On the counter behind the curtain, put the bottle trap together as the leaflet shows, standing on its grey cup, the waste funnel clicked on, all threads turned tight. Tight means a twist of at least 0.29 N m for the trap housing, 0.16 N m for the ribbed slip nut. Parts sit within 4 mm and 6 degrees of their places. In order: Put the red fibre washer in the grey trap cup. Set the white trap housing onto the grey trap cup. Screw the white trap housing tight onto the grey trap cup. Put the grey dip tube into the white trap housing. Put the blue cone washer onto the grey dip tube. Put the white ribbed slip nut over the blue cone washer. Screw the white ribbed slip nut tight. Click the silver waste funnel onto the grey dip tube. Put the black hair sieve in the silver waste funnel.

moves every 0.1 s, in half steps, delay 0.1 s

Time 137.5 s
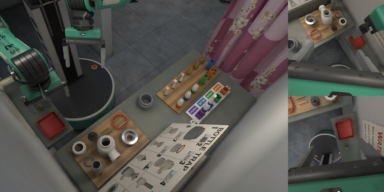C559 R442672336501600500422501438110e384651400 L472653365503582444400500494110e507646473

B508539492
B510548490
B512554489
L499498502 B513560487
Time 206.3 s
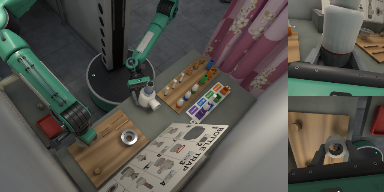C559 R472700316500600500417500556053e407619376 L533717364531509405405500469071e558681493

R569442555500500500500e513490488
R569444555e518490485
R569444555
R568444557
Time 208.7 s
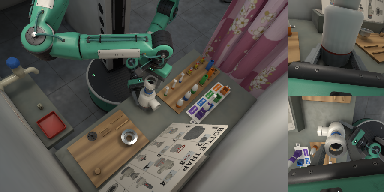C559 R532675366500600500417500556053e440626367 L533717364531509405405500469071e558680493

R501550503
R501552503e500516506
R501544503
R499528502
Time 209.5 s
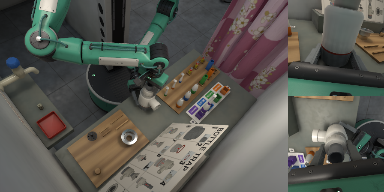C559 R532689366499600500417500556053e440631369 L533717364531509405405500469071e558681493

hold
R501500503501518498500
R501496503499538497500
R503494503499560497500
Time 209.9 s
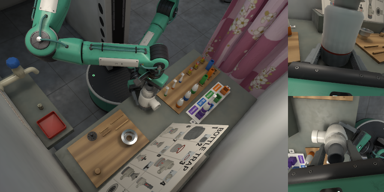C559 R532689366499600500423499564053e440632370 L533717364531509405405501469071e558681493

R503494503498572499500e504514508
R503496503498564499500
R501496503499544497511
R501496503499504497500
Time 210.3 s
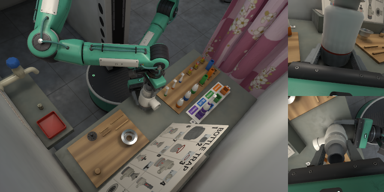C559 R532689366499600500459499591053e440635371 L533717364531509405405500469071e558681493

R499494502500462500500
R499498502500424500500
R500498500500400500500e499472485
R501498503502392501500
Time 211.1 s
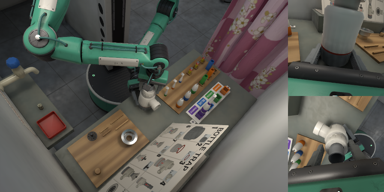C559 R532689366500600500400500498064e440626367 L533717364531509405405500469071e558681493

R501498503501388503500
R500498504502388501500
R499498502502388501500e504474489
R499498502500388500500
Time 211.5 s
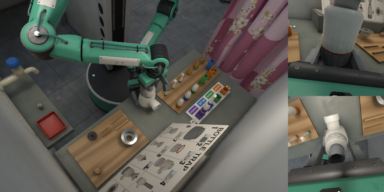C559 R532689366500600500426500432064e441622365 L533717364531509405405500469071e558681493

R501496503500390500500
R501498503501390503500
R501498503501390503500e510476491
R501498503500390500500
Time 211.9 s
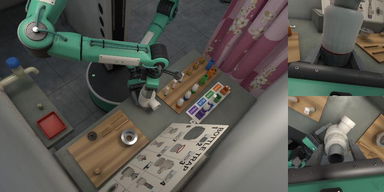C559 R532689366500600500510500401064e442616363 L533717364531509405405500469071e558681493

R501498503500390500500
R499498502499388502500
R501496503501388503500
R500498504501388503500e509478493
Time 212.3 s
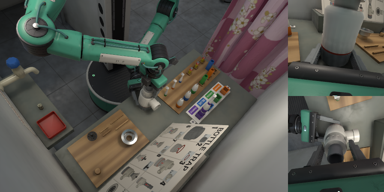C559 R532689366500600500580500440064e442612361 L533717364531509405405500469071e558681493

R501498503502390501500
R499498502500390500500
R499498502500392500500
R501498503500412500500
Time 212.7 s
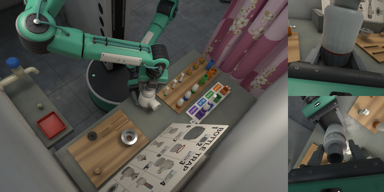C559 R532689366500600500599500517064e443608360 L533717364531509405405500469071e558681493

R501498503502440501484
R501498503500488500500e505492498
R501498503498534499500
R500498504498574499500
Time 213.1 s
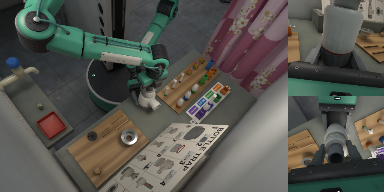C559 R532689366500600500590500544053e444607360 L533717364531509405405500469071e558681493

R501498503498600499500
R501498503498610499500
R501498503499610497500e496516505
R501498503499612497500
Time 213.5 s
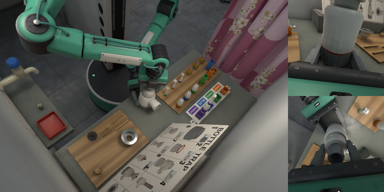C559 R532689366500600500596500473053e443611361 L533717364531509405405500469071e558681493

R501498503499610497500
R501498503498610499500
R503498503499612497500e498518506
R503498503497612497500
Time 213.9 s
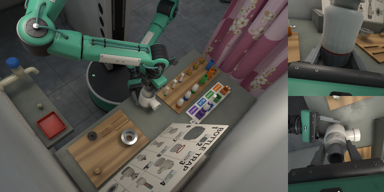C559 R532689366500600501546501411053e442615362 L533717364531509405405500469071e558681493

R503498503496612499500
R502498501496612499500e497520508
R502498501497612497500
R502498501496610499500
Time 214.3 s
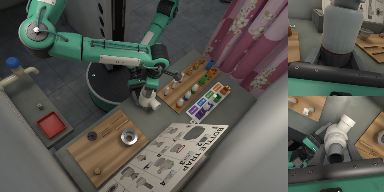C559 R532689366500600501466500406053e441620364 L533717364531509405405499469071e558680493

R501498503496610499500e499522508
R501498503496612499500
R502498501498612499500
R502498501498610499500e501522509
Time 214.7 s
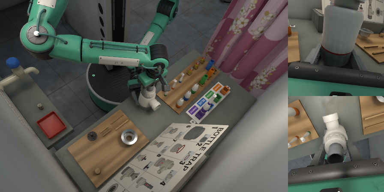C559 R532689366500600500408500461053e440625366 L533717364531509405405500469071e558681493

R501498503498612499500
R501498503498612499500
R501498503498610499500e501524513
R501498503498610499500
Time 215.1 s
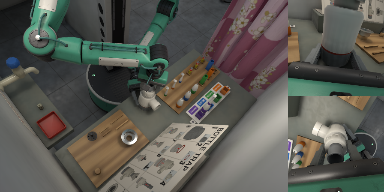C559 R532689366500600500409500541053e440630369 L533717364531509405405500469071e558681493

R501498503498608499500
R501498503498590499500e502522511
R501498503498564499500
R501498503500534500500
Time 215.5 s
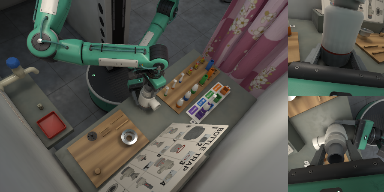C559 R532689366500600500457500590053e440635371 L533717364530509405405500469071e558681493

R501498503500512500500
hold
hold
R500498504500476500511
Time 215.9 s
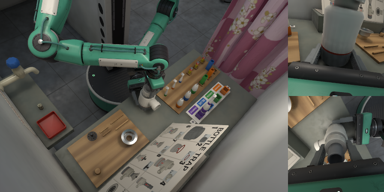C559 R532689366500600500467500594053e440635372 L533717364531509405405500469071e558681493

R499498502500450500500
R499498502500422500500
R501496503500402500500e502470484
R501498503499392502500
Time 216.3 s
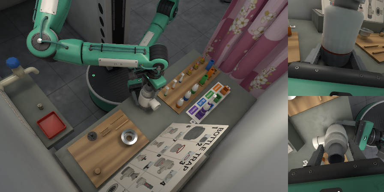C559 R532689366500600500437500578064e440633370 L533717364531509405405501469071e558681493

R501498503501388503500
R499498502501388503500
R499498502502390501500e501472485
R501496503502390501500
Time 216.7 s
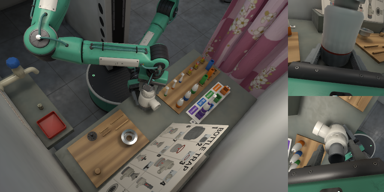C559 R532689366500600500400500498064e440626367 L533717364531509405405500469071e558681493

R501496503502388501500
R501498503502390501500
R499498502500388500500
R499498502499390502500e506474489
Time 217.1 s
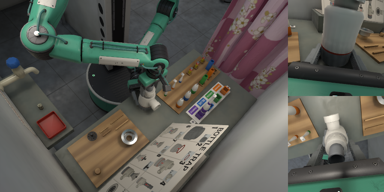C559 R532689366500600500433500425064e440621365 L533717364531509405405500469071e558681493

R501498503499388502500
R503498503502390501500
R500498504502390501500
R499498502499388502500e505476491
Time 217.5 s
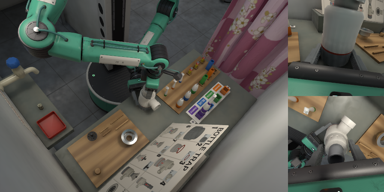C559 R532689366500600500509500400064e441616363 L533717364531509405405500469071e558681493

R499498502499388502500
R501496503501388503500
R500498504501390503500
R501498503502390501500
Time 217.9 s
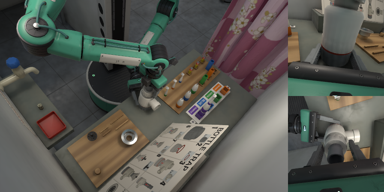C559 R532689366500600500573500432064e442613361 L533717364531509405405500469071e558681493

R499498502502390501500e507480494
R499496502500388500500
R501498503500392500500
R501498503500412500500
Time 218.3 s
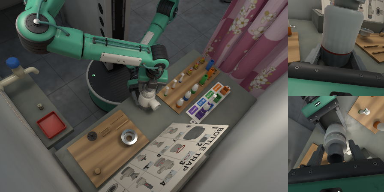C559 R532689366500600500599500517064e443608360 L533717364531509405405500469071e558681493

R501498503500440500484
R499498504500488500500e507494498
R500498504500536500500
R501498503500574500500
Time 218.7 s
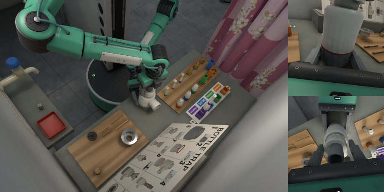C559 R532689366500600500590500544064e444607360 L533717364531509405405500469071e558681493

R501498503498598499500
R501500503498610499500
R501500503498612499500e499516504
R501500503498610499500
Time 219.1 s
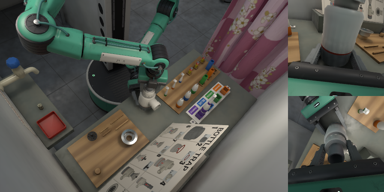C559 R532689366500600500596500473053e443611361 L533717364531509405405500469071e558681493

R501500503498610499500
R501500503499610497500 L499498502
R501500503499612497500e495518507
R501500503496612499500
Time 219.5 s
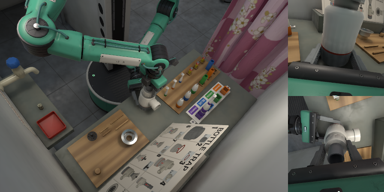C559 R532689366500600501555501417053e442614362 L533717364531509405405500469071e558681493

R504500501498612499500
R502500501496610499500
R501500503496612499500e497520508
R501500503496612499500
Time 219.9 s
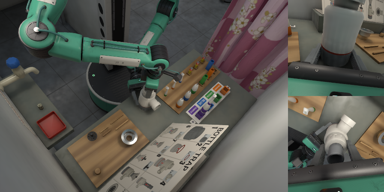C559 R532690366500600501466500406053e441620364 L533717364531509405405500469071e558681493

R502500501496610499500
R502500501496610499500
R502500501496610499500e499520508
R501500503496612499500
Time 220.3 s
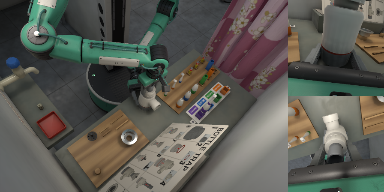C559 R532690366500600501413500451053e440624366 L533717364531509405405500469071e558681493

R501500503498612499500
R501500503498612499500
R501500503498610499500e502524511
R501500503498610499500
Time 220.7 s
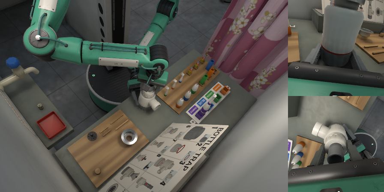C559 R532690366500600500405500532053e440629368 L533717364531509405405500469071e558681493

R501500503498606499500
R501500503498590499500
R501500503498562499511e504512508
R501500503500512500500
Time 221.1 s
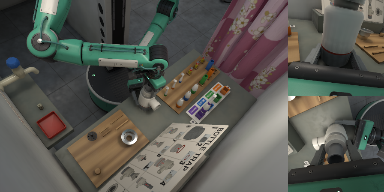C559 R532690366500600500457500590053e440635371 L533717364530509405405500469071e558681493

R501500503500464500500
R501498503500424500500
R499496502499400502500
R499496502499390502500e504470482
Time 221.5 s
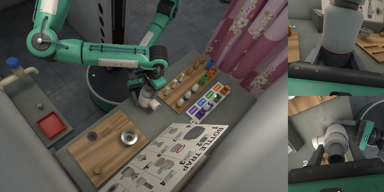C559 R532690366500600500430500572064e440632370 L533717364531509405405501469071e558680493

R501496503502388501500
R501498503502390501500
R499498502501390503500
R499498502501388503500e505472487
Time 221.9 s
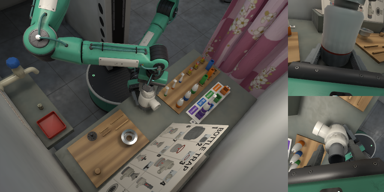C559 R532690366500600500400500498064e440626367 L533717364531509405405500469071e558681493

R501498503502390501500
R501498503500390500500
R501498503500388500500
R499498504501388503500e506474489
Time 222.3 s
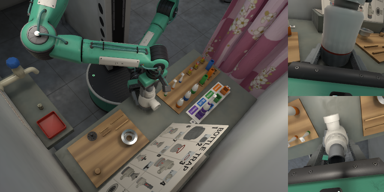C559 R532690366500600500434500425064e441621365 L533717364531509405405500469071e558681493

R501496503501390503500
R501498503502390501500
R501498503500390500500
R499498502500388500500e505476491
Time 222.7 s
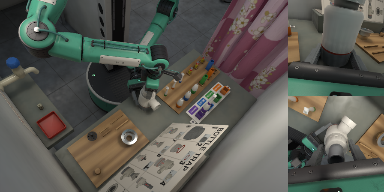C559 R532690366500600500510500400064e441616363 L533717364531509405405500469071e558681493

R501498503499388502500
R501498503501390503500
R500498504501390503500
R499496502502390501500
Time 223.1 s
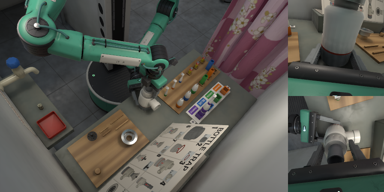C559 R532690366500600500580500439064e443612361 L533717364531509405405500469071e558681493

R499498502500388500500e507478494
R499498502500388500500
R501498503502394501500
R501498503501412503500
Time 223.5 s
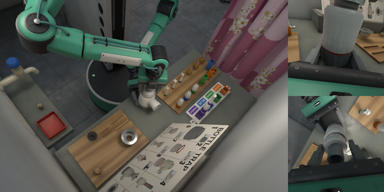C559 R532690366500600500598500517064e444608360 L533717364531509405405500469071e558680493

R501496503500436500500
R500498504500466500500
hold
hold
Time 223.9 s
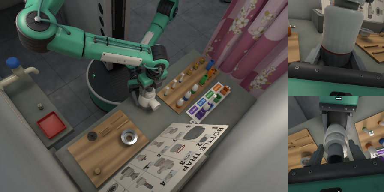C559 R532690366500600501584500554064e444607360 L533717364531509405405500469071e558680493

hold
R501498503498522499484
R501498503498550499500e500504500
R499498502500578500500
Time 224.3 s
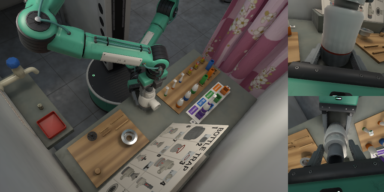C559 R532690366500600500590500544054e444607360 L533717364531509405405500469071e558681493

R500498504501598498500
R500498504499608497500
R503498503498610499500e496516505
R503498503498612499500
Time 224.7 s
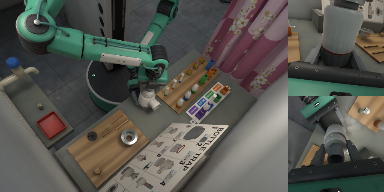C559 R532690366500600500596500474053e443611361 L533717364531509405405500469071e558681493

R503498503499612497500
R501500503499612497500e493520506
R501498503499612497500
R503498503497610497500
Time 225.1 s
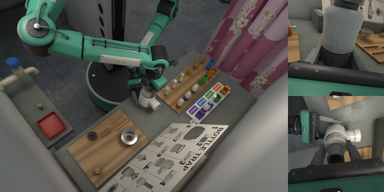C559 R532690366500600501545501411053e442615362 L533717364531509405405500469071e558681493

R503498503496610499500
R504500501496612499500e500518506
R502500501496612499500
R502500501496610499500
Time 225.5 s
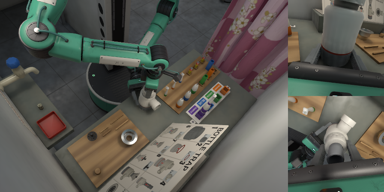C559 R532690366500600501466500406053e441620364 L533717364531509405405499469071e558681493

R502500501496610499500
R502500501496612499500e499520508
R502500501496612499500
R502498501498612499500
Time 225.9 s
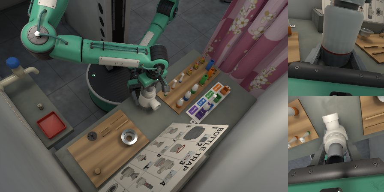C559 R532690366500600500408500461053e440625366 L533717364531509405405500469071e558681493

R502498501498612499500
R501498503498610499500e500522511
R501498503498610499500
R501498503498612499500
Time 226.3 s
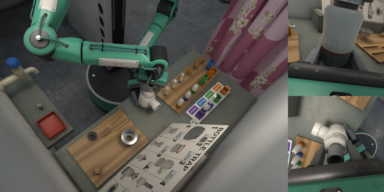C559 R532690366500600500409500541053e440630369 L533717364531509405405500469071e558681493

R501498503498608499500e501526513
R501498503498588499500
R501498503500560500511
R501498503500512500500
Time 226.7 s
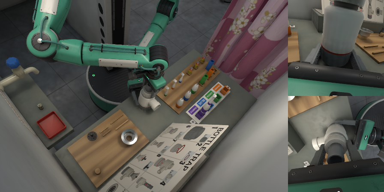C559 R532691366500600500457500590053e440635371 L533717364530509405405500469071e558681493

R501498503500464500500
R499498502500424500500
R499498502500402500500e502470484
R499498504499392502500
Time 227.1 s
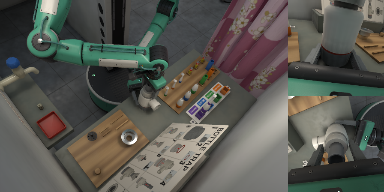C559 R532691366500600500430500571064e440631369 L533717364531509405405500469071e558681493

R501498503501390503500
R501498503502388501500
R499498502502388501500e503472486
R499498502499390502500
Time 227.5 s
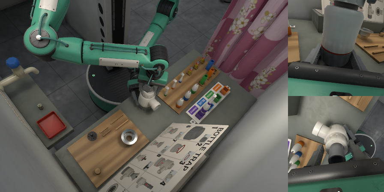C559 R532691366500600500400500498064e440626367 L533717364531509405405500469071e558681493

R501498503499390502500
R500498504502388501500
R501496503502388501500e504474489
R499498502501388503500
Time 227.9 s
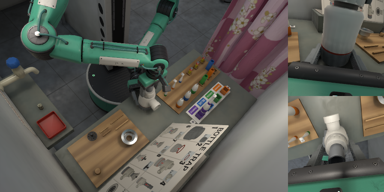C559 R532691366500600500434500425064e441621364 L533717364531509405405500469071e558681493

R501498503501390503500
R501498503502390501500
R501498503500388500500e505476491
R499498502500388500500
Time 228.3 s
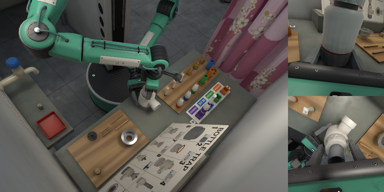C559 R532691366500600500510500400064e442616362 L533717364531509405405500469071e558681493

R501496503499390502500
R499498502499388502500
R501498503501388503500
R501498503502390501500e509476493
